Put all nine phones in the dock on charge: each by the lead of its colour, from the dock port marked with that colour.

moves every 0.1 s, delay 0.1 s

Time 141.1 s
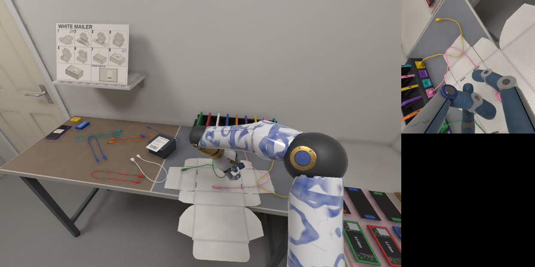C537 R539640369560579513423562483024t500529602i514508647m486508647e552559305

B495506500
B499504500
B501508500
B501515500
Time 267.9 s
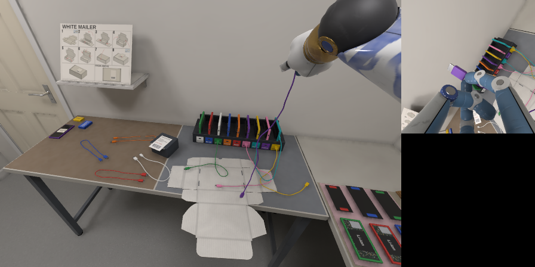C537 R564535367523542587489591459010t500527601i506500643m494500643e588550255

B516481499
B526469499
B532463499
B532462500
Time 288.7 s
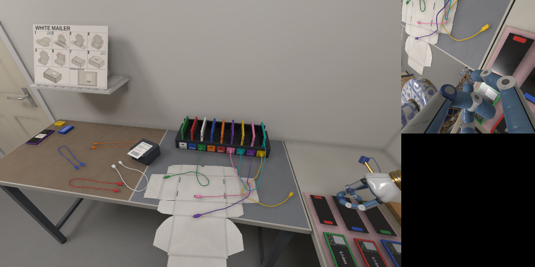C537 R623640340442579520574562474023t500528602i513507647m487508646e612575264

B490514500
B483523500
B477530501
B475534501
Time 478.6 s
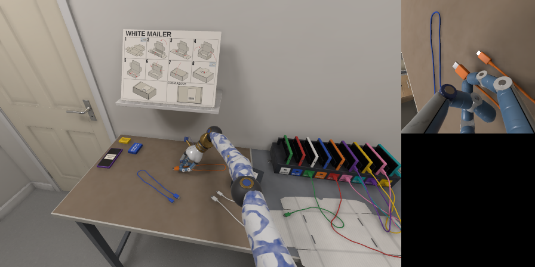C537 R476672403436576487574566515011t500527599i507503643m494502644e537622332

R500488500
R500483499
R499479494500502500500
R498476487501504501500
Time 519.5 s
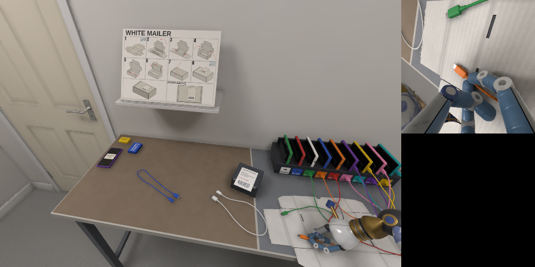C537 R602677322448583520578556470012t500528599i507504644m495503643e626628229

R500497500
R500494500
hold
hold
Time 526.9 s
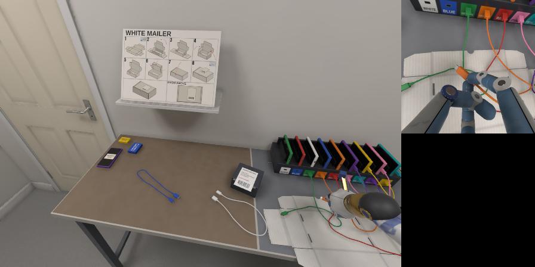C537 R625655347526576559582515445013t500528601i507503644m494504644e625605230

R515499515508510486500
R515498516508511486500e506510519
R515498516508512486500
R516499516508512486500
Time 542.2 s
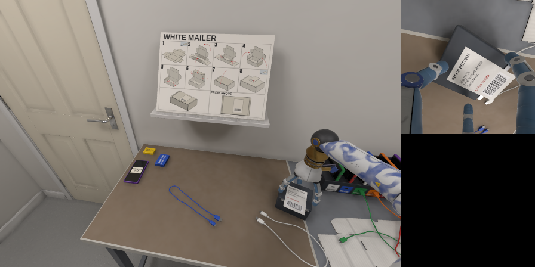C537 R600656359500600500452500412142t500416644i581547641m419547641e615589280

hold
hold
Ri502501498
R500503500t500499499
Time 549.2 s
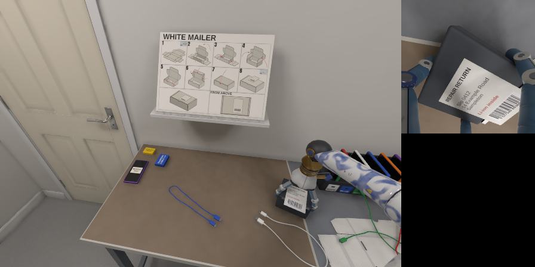C537 R600667360500600500452500412120t500440650i566531648m435530648e617595281

R499489504
R499490508
R498485511
R498485514
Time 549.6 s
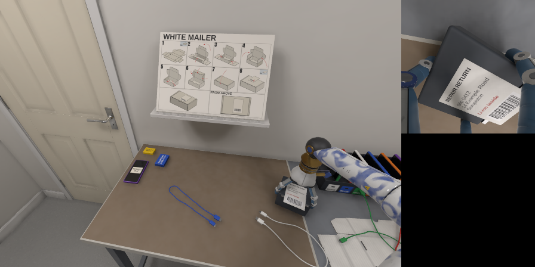C537 R600666364500600500452500413120t500440650i566531648m435530648e615595284

R498489517e494506516
R498493519e493509518
R497494520e490505519
R497492521e488502520
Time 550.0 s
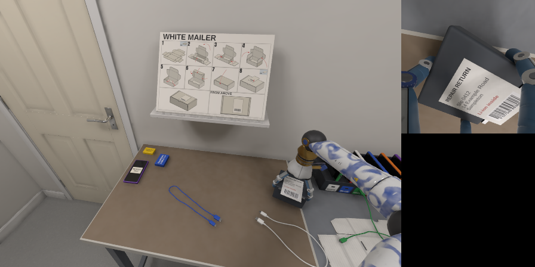C537 R599664373500600499452499413120t500440650i566531648m435530648e612598292

R497492521e487502520
R497493521e487504520
R497493521e485503521
R497492521e484502520
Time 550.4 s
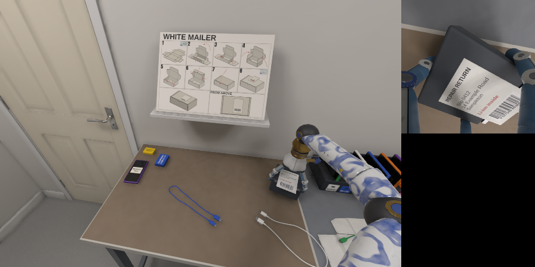C537 R598665383500600499452499413120t500440650i566531648m435530648e606601301

R497492520e484504518
R497493520e482504519
R497493520e480503520
R498493517e482504517
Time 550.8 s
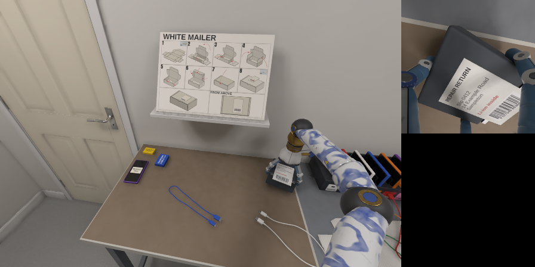C537 R597665391499600499452499413120t500440650i566531648m435530648e598604309

R498493514e484504514
R499494511e485502512
R498495509e487502509
R499496505e491500506
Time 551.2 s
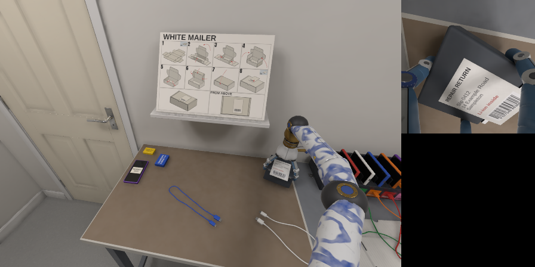C537 R597666397500600500452499413120t500440650i566531648m435530648e592606315

R499497502e496499501
R500498499e500500499
R500499498e501500499
R500497499e500499498
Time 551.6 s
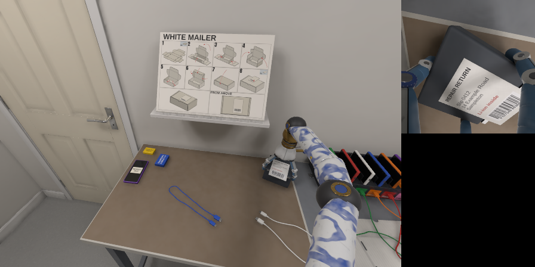C537 R597668397500600500452500413120t500440650i566531648m435530648e591608316

R500495499e500498498
Re499499500
hold
hold
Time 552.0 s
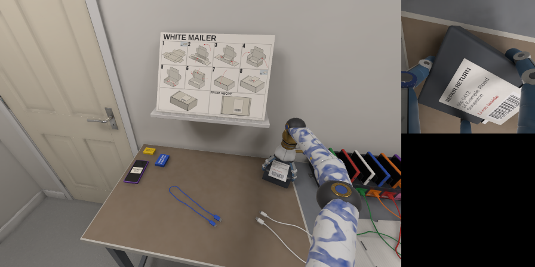C537 R597668398500600500452500413120t500440650i566531648m435530648e592608316

R500495499
R500501499t500520500i463482503m537482502
Rt500507500i487494503m513494503
Rt500499500i500500501m500500501
Rt500499500i501501501m500501501
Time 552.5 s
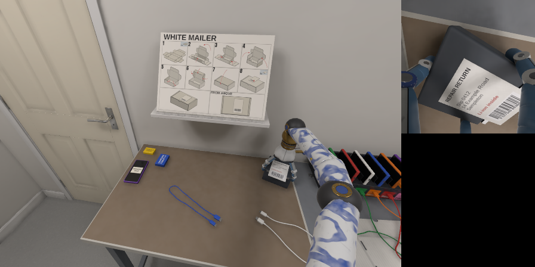C537 R597669398501600501452501413122t500440650i567532647m434530648e592608316

Rt500498500i500500501m500500501
Rt500498500i499500501m501500501
Rt500492500i502502500m499503500
Rt500484498i507509496m493509496
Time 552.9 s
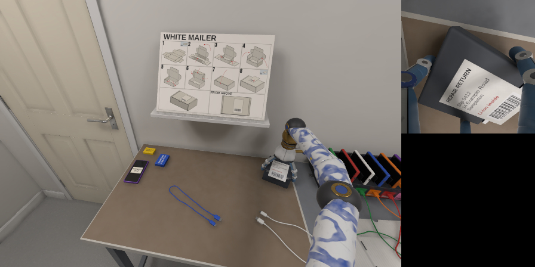C537 R597669398500600500452500413130t500437650i571534647m429533647e592608317

Rt500482496i508510495m492510495
Rt500487496i506511495m492511494
Rt500493497i501504499m498505498
Ri497500501m503501501
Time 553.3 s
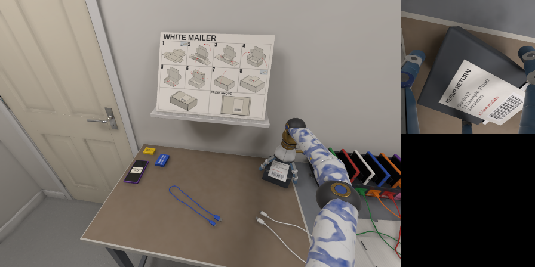C537 R597669398500600500452500413142t500418646i578545642m421544642e592608317

Ri495497503m505498503
Rt500499500m505498503
Ri497498502m503498502
hold
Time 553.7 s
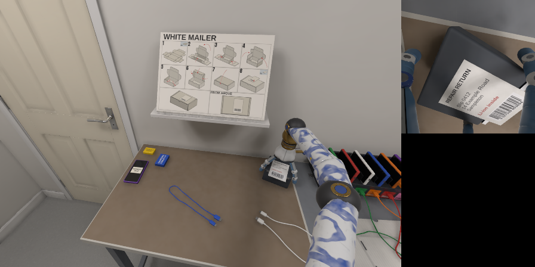C537 R597669398500600500452500413142t500416645i574543645m426543645e592608317

hold
R500494500
R500487500
R500481499
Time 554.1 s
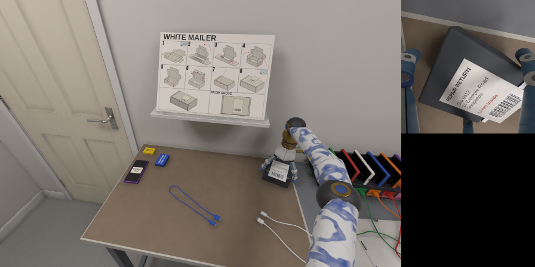C537 R597666398500600500452500413142t500416646i573542646m427542645e591607317

R500477498
R499474493
R497474487
R497477480
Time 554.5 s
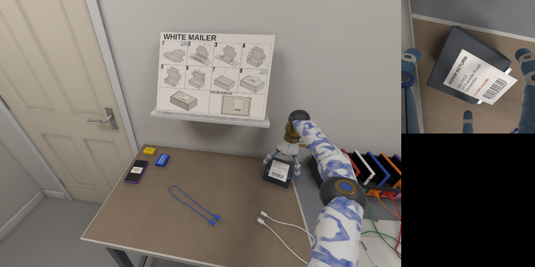C537 R596655394500600500452500413142t500416646i573542646m427542645e593601314

R496480476
R495486469
R494492464
R494496466
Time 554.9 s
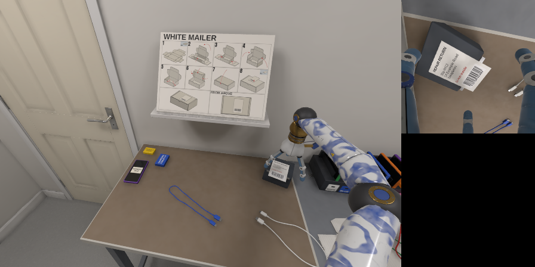C537 R594650382501600501452501413142t500416646i573542646m427542645e603593301

R495497475
R497499487
hold
hold
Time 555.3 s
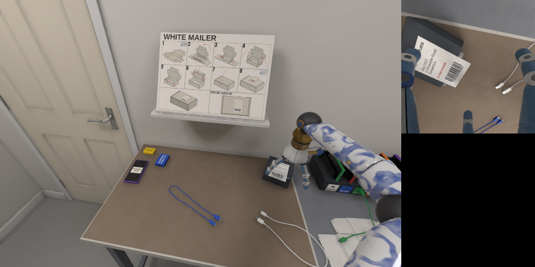C537 R593649375500600500451500413142t500416646i573542646m427542645e607591295

R500500500
Rt500501501i495497501m506497501
Rt500502500i489494503m512494504
Rt500517505i478487506m522487506
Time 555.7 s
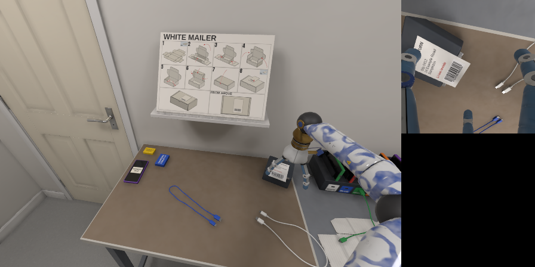C537 R593649375500600500452500413142t500417646i568539647m432539647e607591295

Rt500533509i478487505m522487505
Rt500533507i478487503m522487503
Rt500537501i478487500m522487500
Rt500541493i478488498m522487498
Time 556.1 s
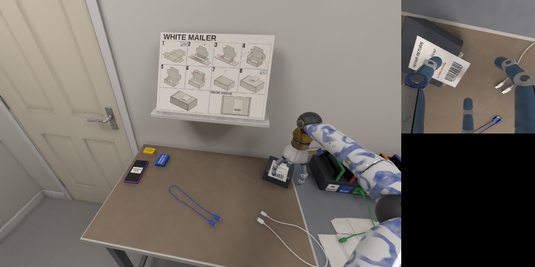C537 R593649375500600500452500413068t500461654i538522651m462522651e607591295

Rt500540488i480489497m519489497
Rt500537482i485492496m515492496
Rt500533476
Rt500528473
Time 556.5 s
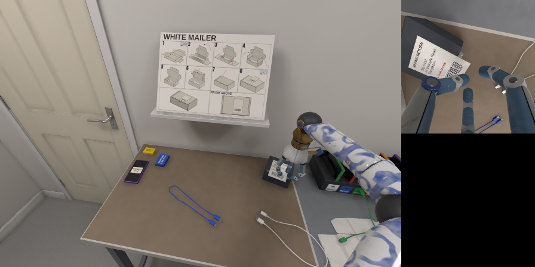C537 R593649375500600500452500413022t500510630i521512648m479512648e607591295

Rt500522475
Rt500515481
Rt500507484
R498496499501501500500e498492498
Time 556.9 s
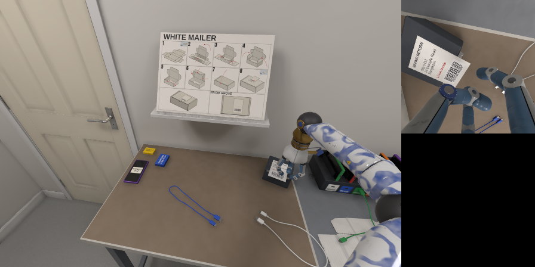C537 R593649375500600500452500413033t500528607i520512647m480512647e607591295

R492488497502503499500e497485493
R484477493503505498500t500499496e494476489
R476469487503507497500e489466486
R468465480503509496500e483457481
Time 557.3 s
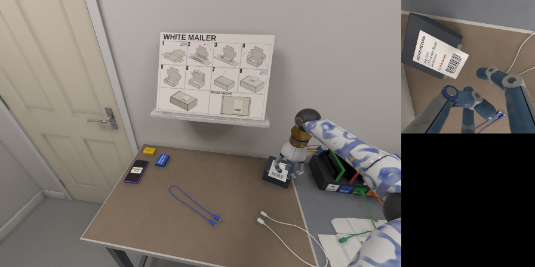C537 R587641372503600504446505416033t500528600i520512647m480512647e604581291

R463467473502512495500e476452476
R460472466501514495500e470450473
R461481461500516495500e465453472
R465490458499518494500t500501501e461457473
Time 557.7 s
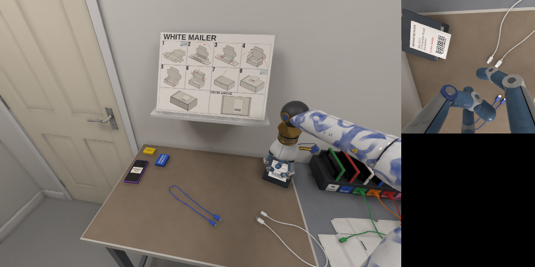C537 R571629359513599505431513429033t500527599i520512647m480512647e592560279

R470498458498519494500e460464475
R476504460497518494500t500501502e462471479
R484506467497515495500t500500502e469480484
R490505476498511496500t500500502e477487489
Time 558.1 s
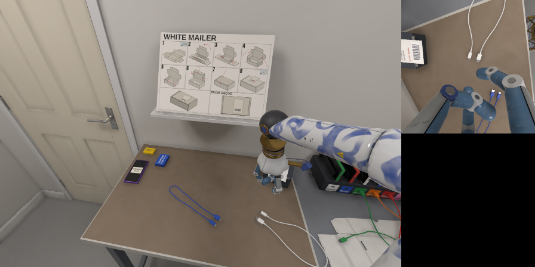C537 R561630342523597499417519448034t500528601i520512647m480512647e576547270

R495503486499507498500e487493494
hold
R500501499
hold
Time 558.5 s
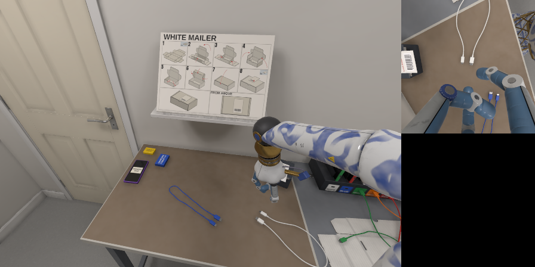C537 R560631338525597497414520453034t500528603i520512647m480512647e572545268

hold
hold
R499500500499501500500
R495502500499502500500
R490505499499505499500
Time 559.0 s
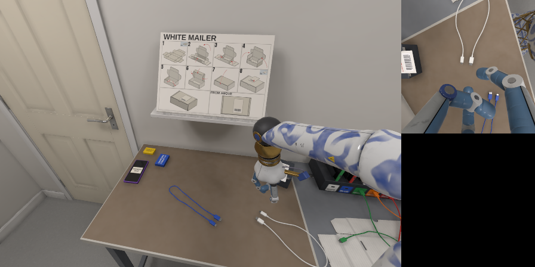C537 R559631338525597496413520454033t500528603i520512647m480512647e572545269

R485507498498508498500e487499512
R481508497498510497500e482499515
R477508496498511496500e480499516
R476508495498513495500e478500516
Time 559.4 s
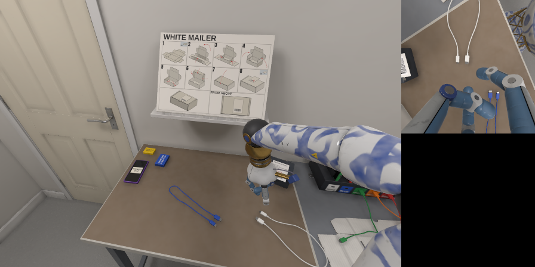C537 R552634337527596490409522465034t500528603i520512647m480512647e566545275

R475507494499514493500e476500514
R475506493501514493500e474499511
R475504492502514493500e474498508
R477502492502514493500e475499506
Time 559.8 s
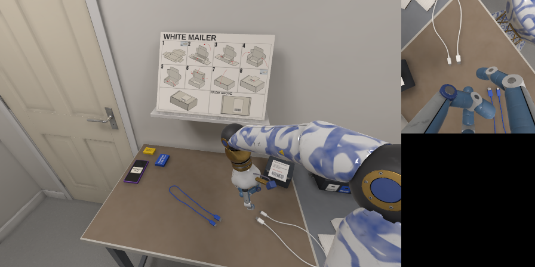C537 R541637333535592483407533486034t500528603i520512647m480512647e555544280

R479500493503512493500e477499504
R482499494503510494500e480499501
R486499494503509495500e484499500
R490499496503506496500e489499499
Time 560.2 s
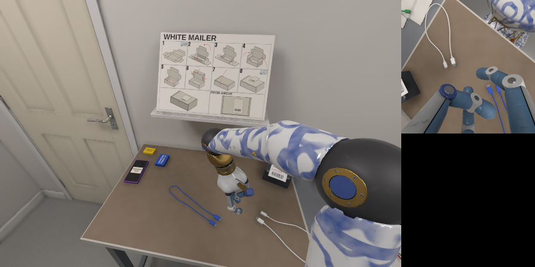C537 R534637331540590481409541501034t500528603i520512647m480512647e546544281

R494499498502504498500e494499499
R497499499
hold
hold
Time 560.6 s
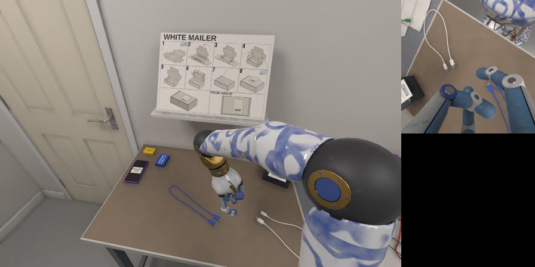C537 R531637330542589481410544507034t500528603i520512647m480512647e544544281

hold
R499501501500501500500
R495505507499504501500
R488510515499509501500e495512525
R482517524499515501500e489519536
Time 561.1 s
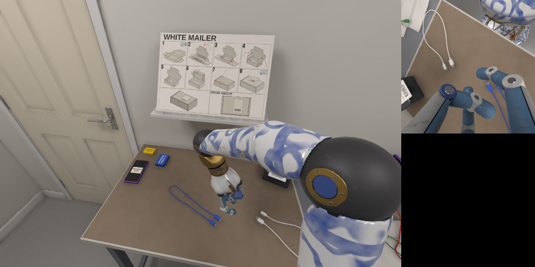C537 R530638332540589478410543511033t500528603i520512647m480512647e544546286

R476525528498519499500e482528545
R473534530498521495500e474536549
R473540528499520491500e465541545
R473542524500519489500e460544538
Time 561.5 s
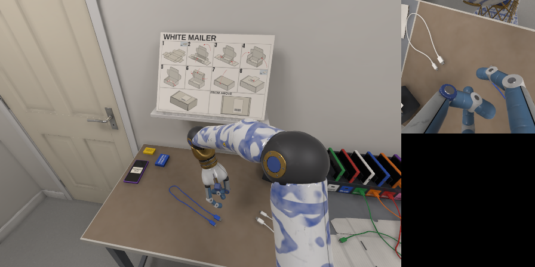C537 R519650343537586465419548534034t500528603i520512647m480512647e533561306

R474541520502516487500e459544529
R478535515504512487500e463539519
R484526509504508490500e471529510
R491515504503505494500e482516504
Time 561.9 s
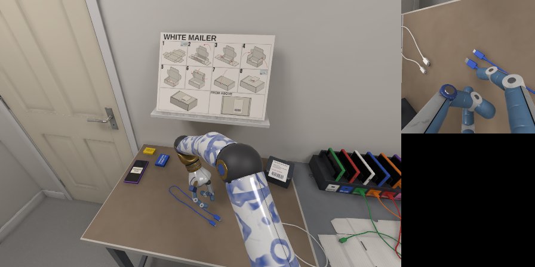C537 R509667351545579458440561551034t500528603i520512647m480512647e517578315

R497506501
hold
hold
R500499500
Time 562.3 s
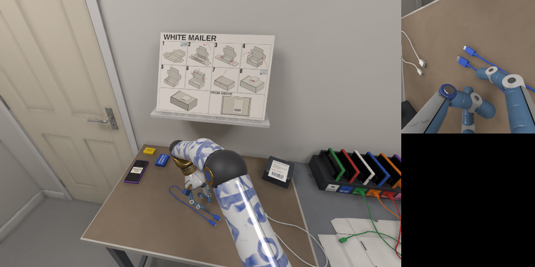C537 R508669351545579458442562553034t500528603i520512647m480512647e515579316

hold
hold
Ri493496500m506496500
hold
hold
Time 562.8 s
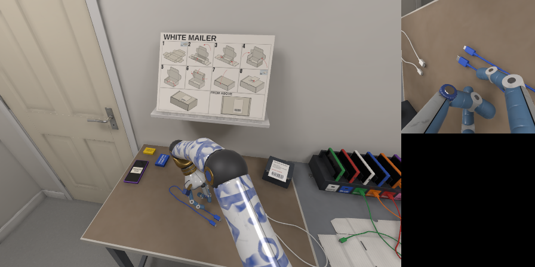C537 R508668351545579458442561553027t500528603i516509647m484509647e515579316

Rm503498499
Ri499499499
hold
hold
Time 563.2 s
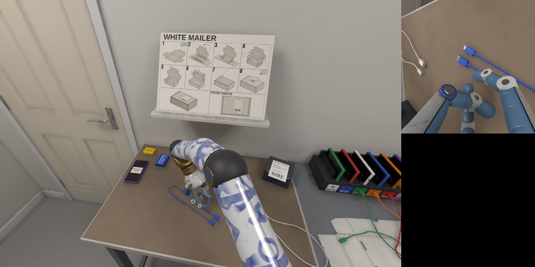C537 R508668351545579458442561553023t500528603i513507646m487508647e515579316

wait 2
R504503496501496501500
R508508491502493502500
R512512487503491503500
R513515487503490504500
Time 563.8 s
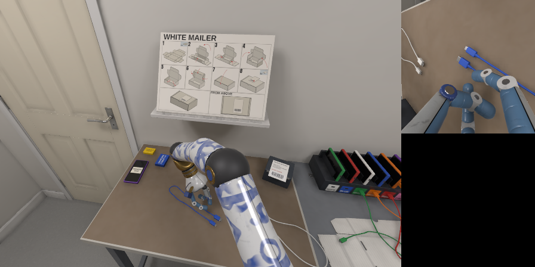C537 R510671349546581463437559551023t500528603i513507646m487508647e517575313

R509514491502493503500t500500499
R504511496
R503510498
R503509498
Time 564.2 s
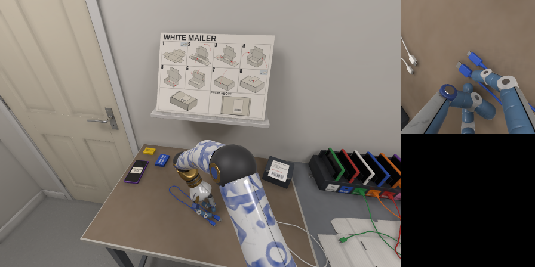C537 R514677346547583469431556546023t500528602i513507646m487508647e518573312

R502505498t500500501
hold
Ri502503502m499503502
Rt500500499i503504503m498505502
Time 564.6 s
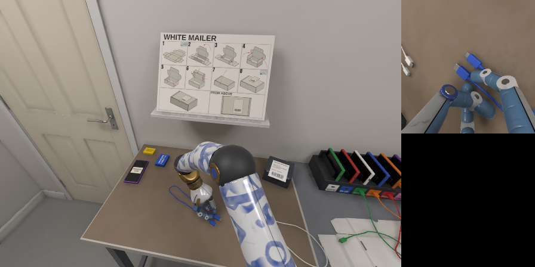C537 R514678345546583469431556547021t500528602i512506646m487506646e518573312

Ri504506503m498507502
R502499499t500500501i505507503m497508503
R503498498t500500501i506508503m496509503
R502500498t500499498i507506504
R501504499
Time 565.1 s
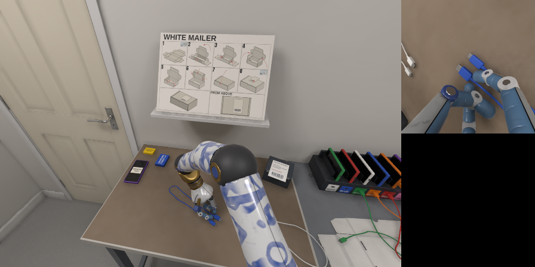C537 R515677345546583469431556547025t500528601i513510647m487511647e519572312

hold
Rt500500499i500496499m499495499
R501504499i500496498m499494498
Ri500495498m498493499
